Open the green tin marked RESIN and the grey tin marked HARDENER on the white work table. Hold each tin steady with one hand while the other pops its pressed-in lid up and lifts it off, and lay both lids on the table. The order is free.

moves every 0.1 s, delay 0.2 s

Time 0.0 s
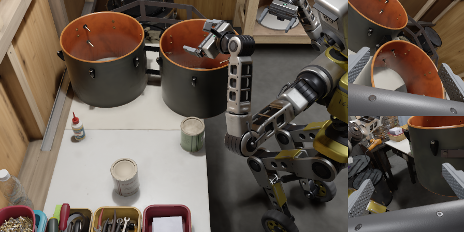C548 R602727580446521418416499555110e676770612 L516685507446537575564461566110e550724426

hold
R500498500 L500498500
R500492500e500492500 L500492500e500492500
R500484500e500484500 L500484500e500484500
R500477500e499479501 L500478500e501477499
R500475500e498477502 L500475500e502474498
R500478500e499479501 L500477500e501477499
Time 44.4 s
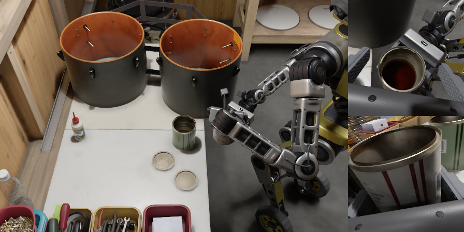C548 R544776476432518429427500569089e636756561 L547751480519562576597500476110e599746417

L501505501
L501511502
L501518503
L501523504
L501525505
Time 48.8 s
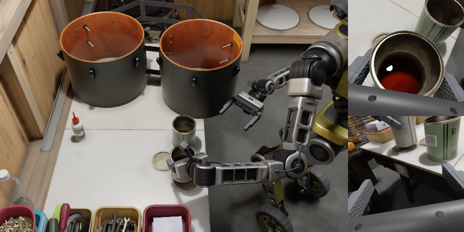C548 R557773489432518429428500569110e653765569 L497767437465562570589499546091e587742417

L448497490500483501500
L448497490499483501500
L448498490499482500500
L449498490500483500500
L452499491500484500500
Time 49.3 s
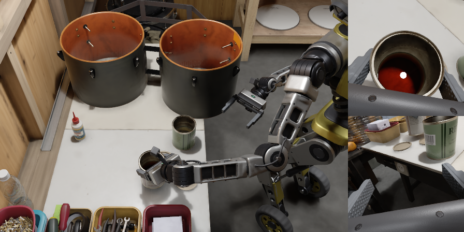C548 R558773490432518429427500569110e654765570 L471766432446562557572499569091e570736421

L460501492499486500500
L471504494499490501500
L483507496500494501500
L493510498
L498509500
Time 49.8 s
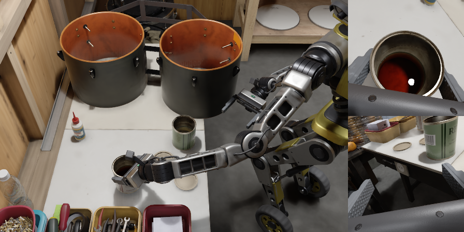C548 R557773490432518429427500569110e654765570 L453769428435562544556500583091e556730428

L499507501
L500503500
L500501500
hold
hold
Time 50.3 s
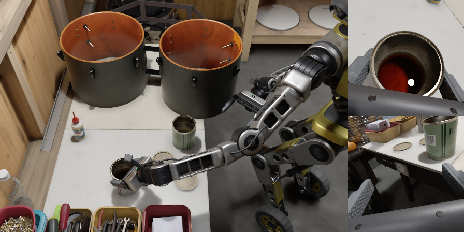C548 R558773490432518429427500569110e654765570 L452772428435562543555500583091e555730430

L500501500500500500519
hold
hold
hold
L501499500
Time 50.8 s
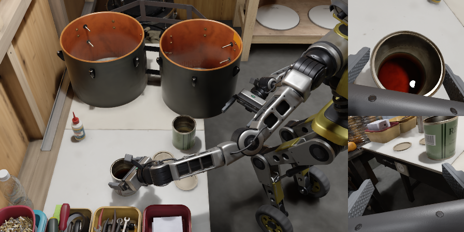C548 R558773490432518429427500569110e654765570 L452772428435562543555500583110e555730430

L501494499
L502487499
L504476498e507498491
L505467496e508495489
L507462495e508492487
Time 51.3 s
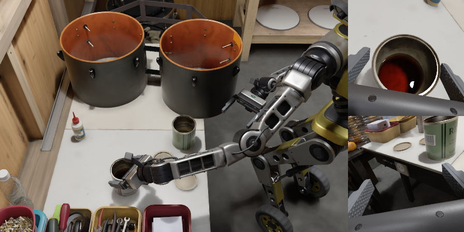C548 R558773490432518429427500569110e654765571 L453766428435562543555500583110e557729427

L508459495
L509459495
L509461495
L508469495
L505479496
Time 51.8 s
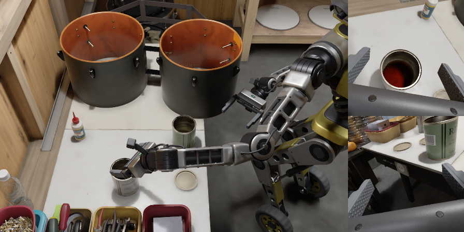C548 R558773490432518429427500569110e654765571 L457745425435562543555500583110e561725421

L502490498
hold
hold
hold
hold
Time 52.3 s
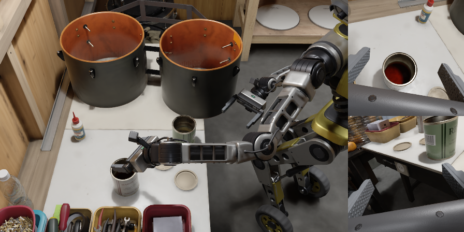C548 R558773490432518429427500569110e654765571 L459739424435562543555500583110e562723420

hold
hold
hold
hold
hold
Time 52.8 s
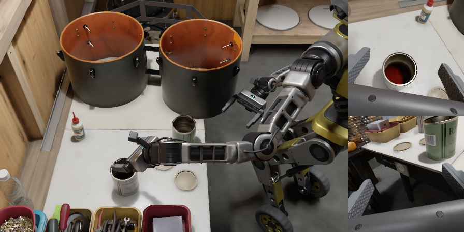C548 R558773490432518429427500569110e654765570 L459739424435562543555500583110e562723420

done
